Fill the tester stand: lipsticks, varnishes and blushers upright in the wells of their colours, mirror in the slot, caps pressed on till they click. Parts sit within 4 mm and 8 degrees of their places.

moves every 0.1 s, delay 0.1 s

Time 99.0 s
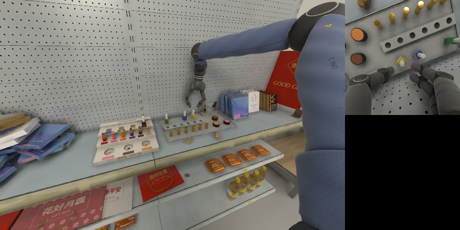C528 R539585444493600498401493511039t500468677i515530678m485529678e606485353 E482528

R499506499t500505500i500496500m500495500
R499514499500499500500t500506500i500495500
R499520499t500506500m500494500e502511506
R498519499t500506500i500495500m500494500e502510505
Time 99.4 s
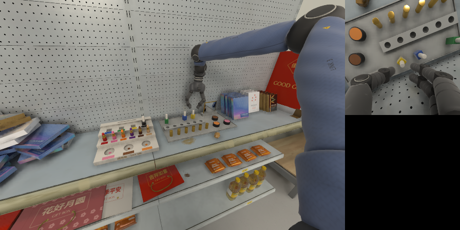C528 R539589445493600497401494510031t500473677i515526678m485526678e606487355 E482528

R499514499t500506500i500495500m500495500e502510505
R499510499t500506500i500495500m500494500e502509505
R499506499t500506500i500495500m500494500e501507504
R499503499t500506500i500495500m500494500e501505502
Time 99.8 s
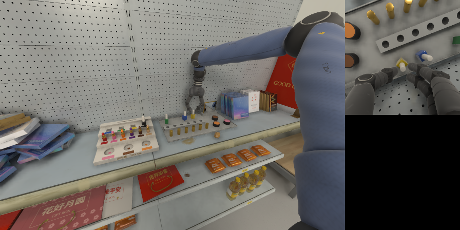C528 R539596445493600497401494510018t500480677i515521678m485519678e607490356 E482528

Rt500506500i500495500m500494500
R500498498i500495500
Ri500495500
Rt500503499i500498499m500498499
